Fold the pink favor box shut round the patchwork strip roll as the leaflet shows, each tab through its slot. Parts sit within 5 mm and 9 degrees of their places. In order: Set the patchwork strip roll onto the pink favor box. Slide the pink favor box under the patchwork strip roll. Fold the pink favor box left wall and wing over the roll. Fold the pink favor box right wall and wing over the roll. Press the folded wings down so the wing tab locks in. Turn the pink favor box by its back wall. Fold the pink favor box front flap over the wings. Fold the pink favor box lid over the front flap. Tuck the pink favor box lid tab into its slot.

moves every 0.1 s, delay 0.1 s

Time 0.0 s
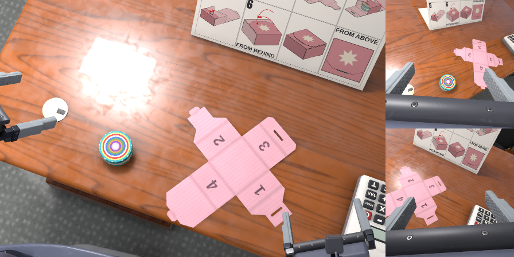C572 R558757296502556583596476514110e489696221 L435746342570559540561481423110e366700247

hold
B497496500
B490486500
B482472500
B475462500
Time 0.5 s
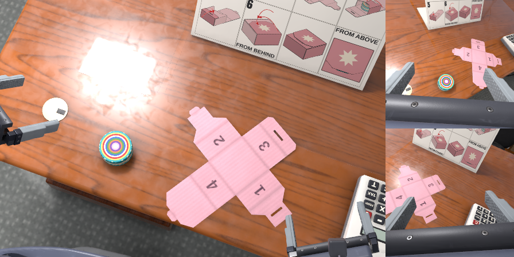C572 R560757293502557582596476514110e490696219 L438747340570559540561481423110e368700245

B471457500
B471457500
B476464500
B484476500
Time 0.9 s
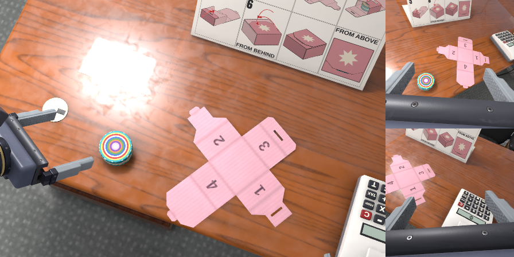C572 R576757276502556583596476514110e505696204 L454746323570559540561481423110e382701229

B493489500
hold
hold
hold
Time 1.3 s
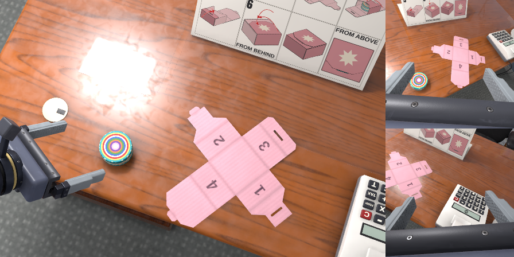C572 R579757273502556583596476514110e510696198 L457746319570559541561481423110e387701224

R501500499
hold
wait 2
R500502501499500500500
R500508504497499501500
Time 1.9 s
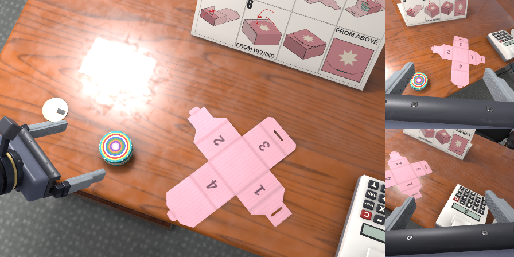C572 R579757273502556583596476514110e510696198 L457747320570559540561481423110e387700224

R499516509494498502500
R498525514491497502500
R495534518489496502500e524496517
R493541521487494503500e530496521
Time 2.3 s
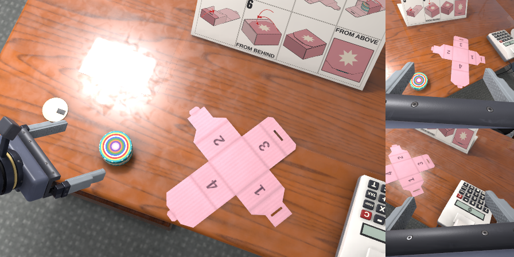C572 R579763276498563578596480519110e515695201 L457747320570559540561481423110e387700224

R490546523486493503500e536498522
R486549525487492503500e541502523
R481550525488491503500e545505523
R476549526490489503500e548509522
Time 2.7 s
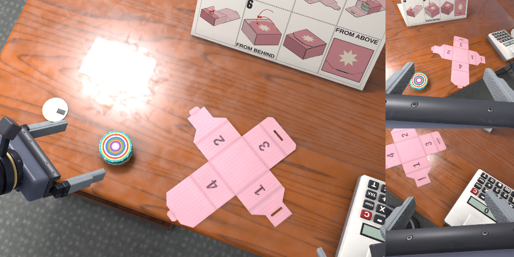C572 R575783287488577563594489532110e530694210 L457747320570559540561481423110e387700224

R472545526493489503500e548514521
R468540527496490504500e547518519
R467532526500490504500e545521516
R466524526503491504500e542523513
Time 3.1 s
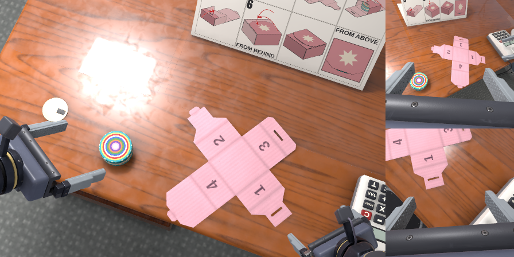C572 R563803298474582551588498547110e552700220 L457747320570559540561481423110e387701224

R466517526504492504500e539525510
R469510524506494504500e534525508
R473503521507496504500e528522505
R478500517506497504500e523520503
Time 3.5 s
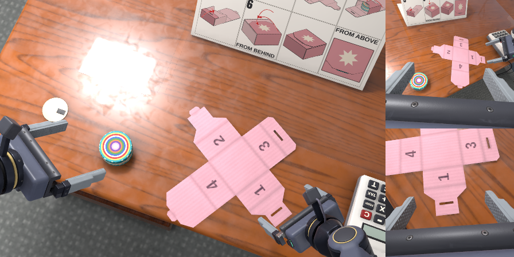C572 R549812310463578551582501558110e568710224 L457747320570559540561481423110e387701224

R484498513505498503500e516516502
R489497508504499502500
R494498503
R498499501501500501500
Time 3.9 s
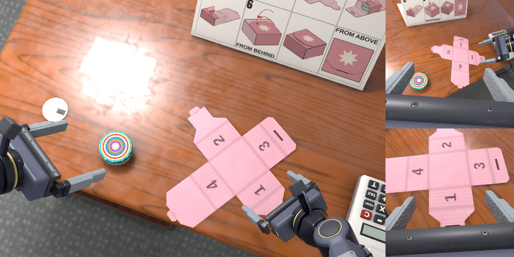C572 R542811316458572556580500560110e576717226 L457747320570559540561481423110e387701224

hold
hold
hold
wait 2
R499499498
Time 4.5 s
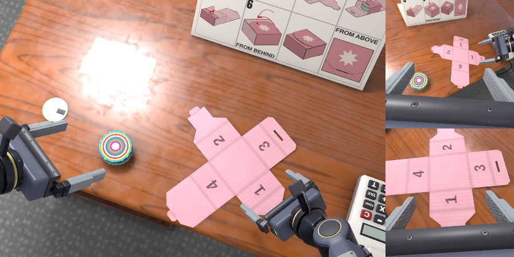C572 R541811316458571556580500560110e576717225 L457747320570559540561481423110e387701224

hold
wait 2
L500500500
L501502502500499500500
L503506505500498500500
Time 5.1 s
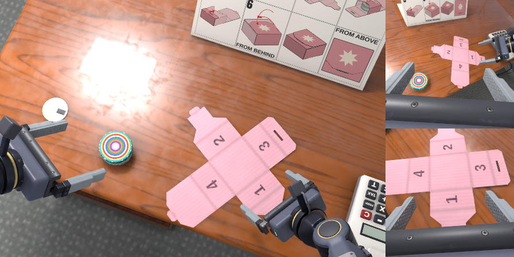C572 R541811316458571556580500560110e576717225 L457747320570559540561481423110e387700224

L505510510500497500500
L507515514500496499500
L508520517501495499500
L509525519501493500500
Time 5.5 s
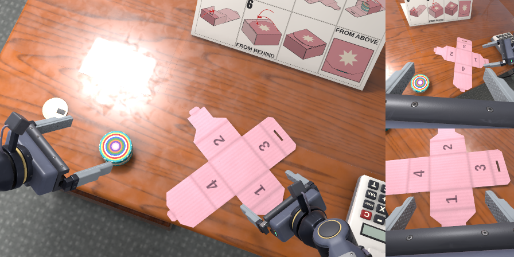C572 R541811316458571556580500560110e576717225 L459751324568559543564481425110e388699229

L510528519501492500500
L510533519501491500500
L508535518501491500500
L506538516501490501500
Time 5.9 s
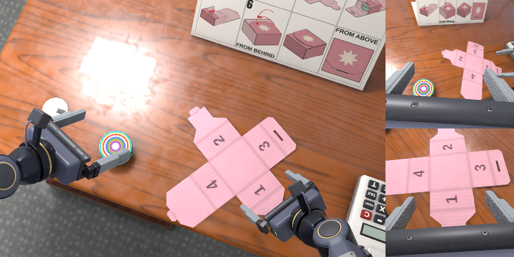C572 R541811316458571556580500560110e576717225 L464763333563558551572481433110e388697242

L504540512501489502500
L502540508502489502500
L499539505502489502500e503507544
L497538502502489503500e502511546
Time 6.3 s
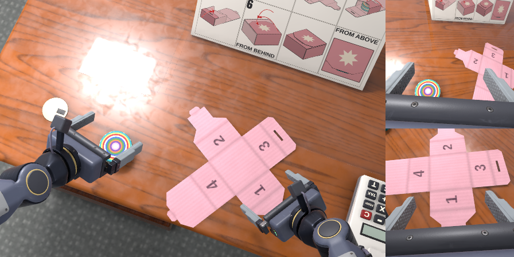C572 R541811316458571556580500560110e576717225 L466780339553559561581484444110e391697260

L494536499502490504500e503513545
L493531495502491504500e504514540
L491527492502491503500e504516538
L490524491503491504500e504518536
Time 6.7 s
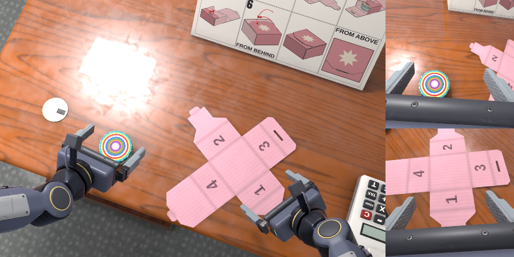C572 R541811316458571556580500560110e576717225 L464796339541559569589489456110e392703279

L489520491503492504500e504518533
L489516490502494504500e504517528
L490512491502495503500e503515524
L492509492502496502500e503515520
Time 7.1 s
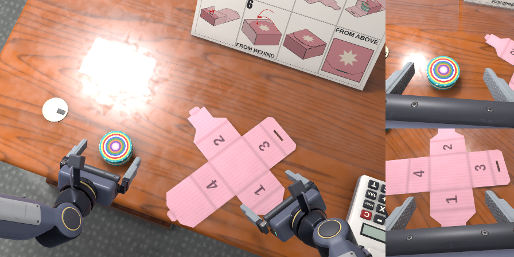C572 R541811316458571556580500560110e576717225 L461804335531559575594495466110e393710292

L493506493502496502500e502512515
L494504495e502509511
L497502497501499501500e501506507
L498500498
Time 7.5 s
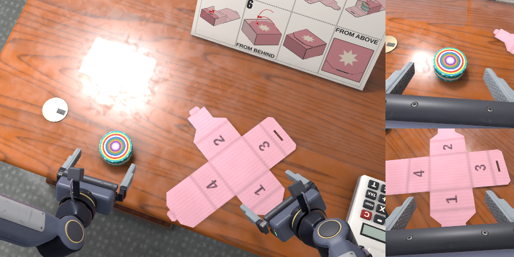C572 R541811316458571556580500560110e576717225 L457808332524558578596499472110e394715299

hold
hold
hold
L500500500
hold
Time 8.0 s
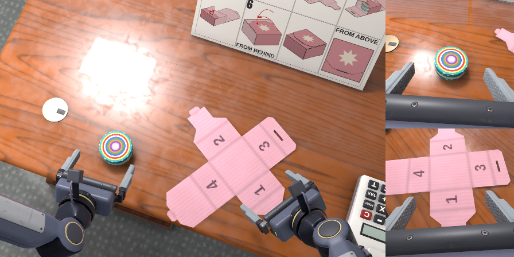C572 R541811316458571556580500560110e576717225 L457808332523557579596500472110e394716300

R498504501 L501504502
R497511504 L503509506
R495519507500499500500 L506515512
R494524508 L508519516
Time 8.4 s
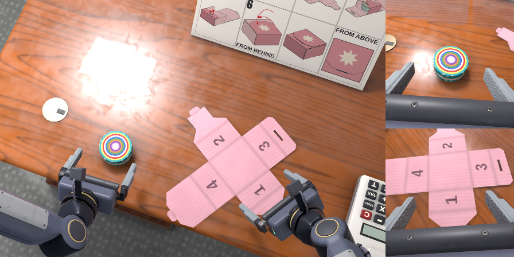C572 R540815317457571556580500560110e578719227 L458811334523557579596500472110e395718303

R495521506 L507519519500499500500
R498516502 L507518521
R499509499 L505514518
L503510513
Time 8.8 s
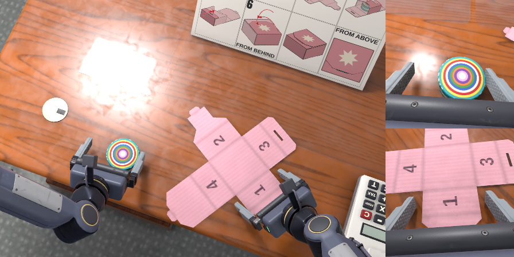C572 R539823319457571556579500561110e583726233 L462819343523557579596500473110e398727312

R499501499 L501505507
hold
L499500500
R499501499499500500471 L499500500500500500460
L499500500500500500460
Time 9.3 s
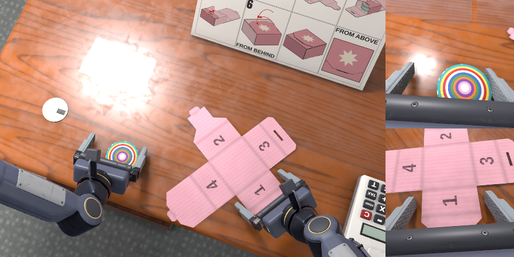C572 R539823319457571556579500561110e584727233 L462821345523557579596500473110e398730314

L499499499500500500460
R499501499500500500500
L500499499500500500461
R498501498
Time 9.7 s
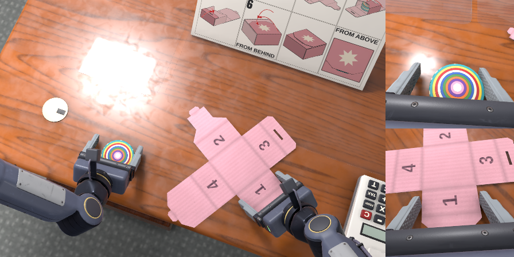C572 R539823319457571556580500561093e583727234 L462821345522558579596500473083e398730314

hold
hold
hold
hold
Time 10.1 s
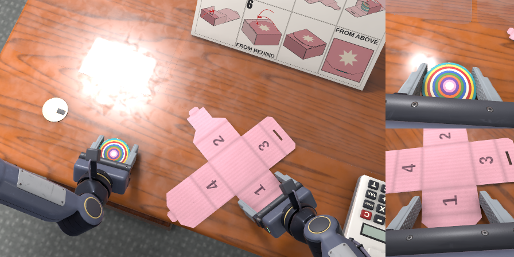C572 R539823319457571556580500561092e583727234 L462821345522558579596500473069e398730314

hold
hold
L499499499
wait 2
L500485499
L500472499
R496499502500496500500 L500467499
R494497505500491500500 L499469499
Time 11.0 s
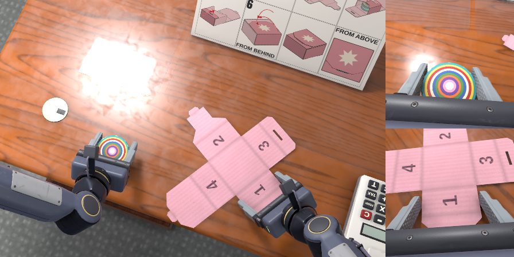C572 R539823319457571556579500561092e583727234 L462814345522558579596500473069e397725309

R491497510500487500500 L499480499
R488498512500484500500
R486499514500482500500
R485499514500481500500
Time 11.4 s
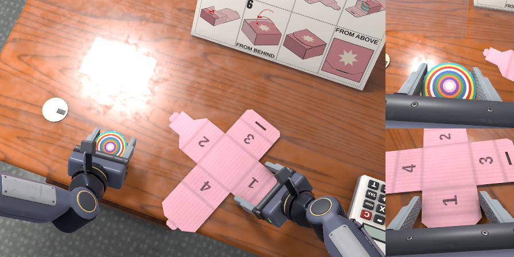C572 R535823324446571546565500576092e583728240 L462807345522558578596500473069e395717301

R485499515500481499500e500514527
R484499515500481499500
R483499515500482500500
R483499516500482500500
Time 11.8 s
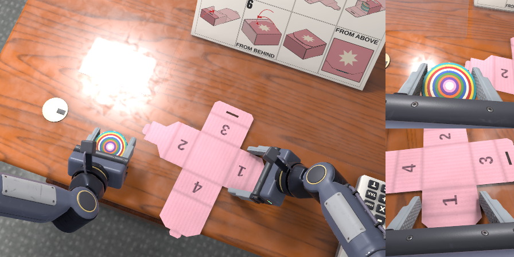C572 R528823331436571528541500591092e583734251 L462807345522558579596500473069e395717302

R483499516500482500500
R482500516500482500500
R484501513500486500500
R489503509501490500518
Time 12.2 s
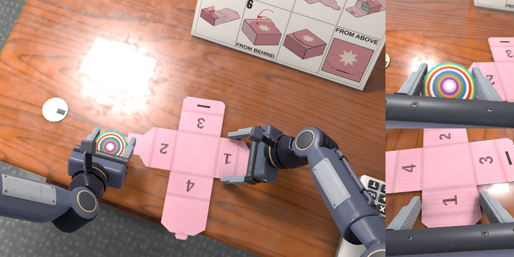C572 R521823338431571510515501599092e580740265 L462808345522558579596500473069e395717301

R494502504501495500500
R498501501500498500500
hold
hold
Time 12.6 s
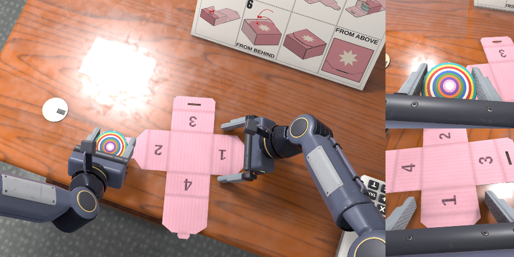C572 R519823340430571506508500600110e578743270 L462807345522558579596500473069e395717302

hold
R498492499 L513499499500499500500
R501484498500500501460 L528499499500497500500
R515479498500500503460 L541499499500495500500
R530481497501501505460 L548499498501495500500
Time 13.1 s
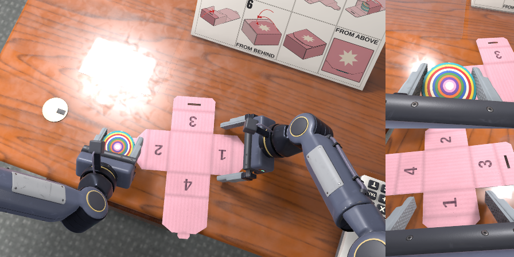C572 R519820339430571506508500600110e578742269 L468808345521558579597500475069e400718305

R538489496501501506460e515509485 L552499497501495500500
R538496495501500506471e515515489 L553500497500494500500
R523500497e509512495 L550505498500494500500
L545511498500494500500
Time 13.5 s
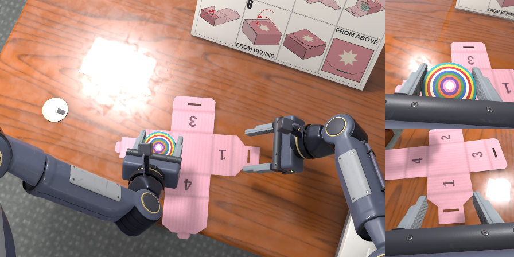C572 R532815338425566507509500600072e583744263 L487808345515557581598500482069e422725313

L528517498500495499500
R499499499 L509520498500496499500
L499513499
hold
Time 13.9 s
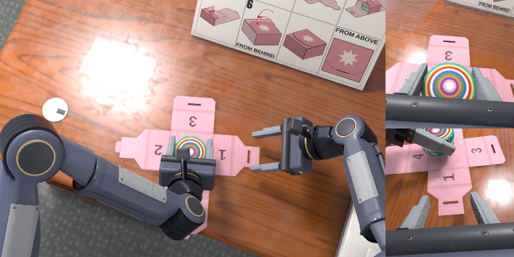C572 R536815338424564507509500600064e584745262 L502815344508558581600500491069e438733316

hold
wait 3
L498500500
hold
L499499500
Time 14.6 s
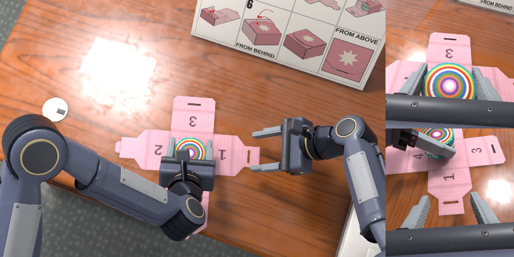C572 R536815338424564507509500600064e584745262 L502816344507558581600500491069e439734316

hold
hold
L499503505500499500500
L499508510
L498512509
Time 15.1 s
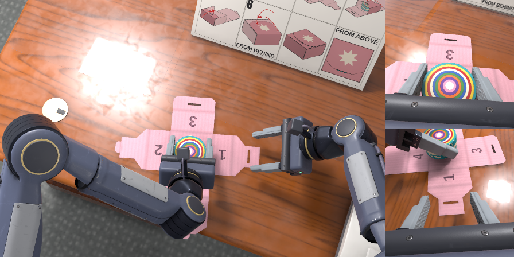C572 R536815338424564507509500600064e584745262 L502816345507558581600500492069e439735316

L499512505501500500510
L499507502501500500506
hold
hold
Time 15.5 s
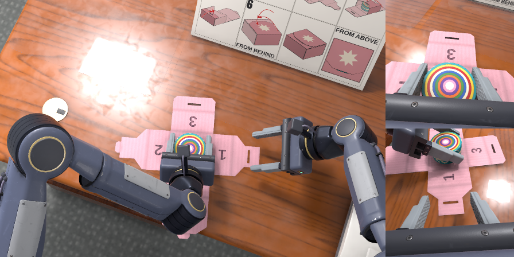C572 R536815338424564507509500600064e584745262 L502821348506557582600500492069e440738318

hold
L499500499
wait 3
R499502499 L499499493
R499506499 L499499485
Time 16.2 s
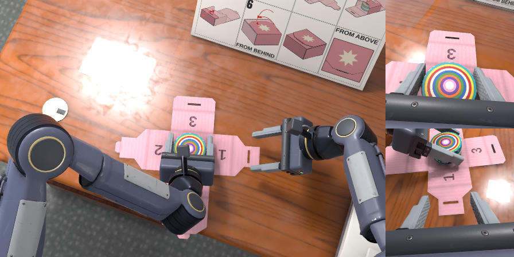C572 R536815338424564507509500600064e584745262 L502821348506557582600500492075e440738318

R499509499 L498499479
R499510500 L497500476
R499511500 L497500474
R499511499 L498500474
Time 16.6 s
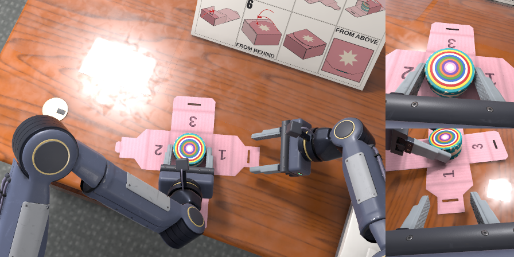C572 R536818338424564507509500600064e584747263 L501821342507557582600500492075e443737317

R499508499 L498503482
R499505499 L499506490
R499502500 L499505497
hold
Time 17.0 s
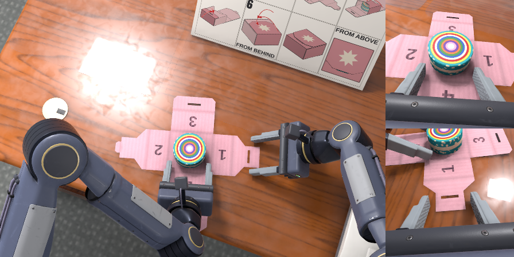C572 R536823338424564507509500600064e584749264 L501822333507557582600500492075e447738315

L498502500499500500500
R499500499500500500471
hold
L499502499
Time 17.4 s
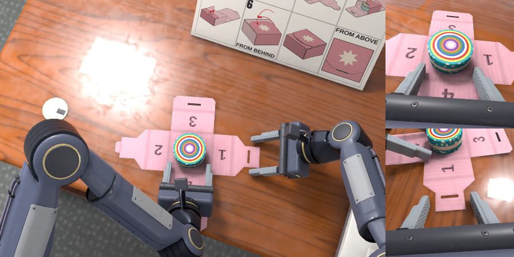C572 R536823338424564507509500600064e584749264 L501822332507557582600500492075e447738315

hold
hold
hold
hold
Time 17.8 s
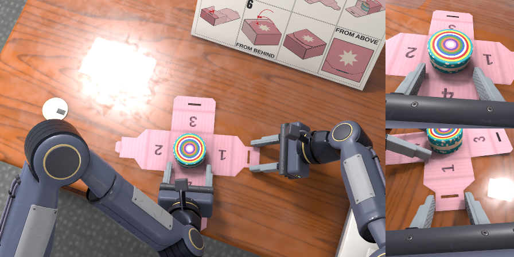C572 R536823338424564506508500600047e584749264 L501822332507557582600500492075e447738315

hold
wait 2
R498494500
R498487500500500499500
R495480500500500496500
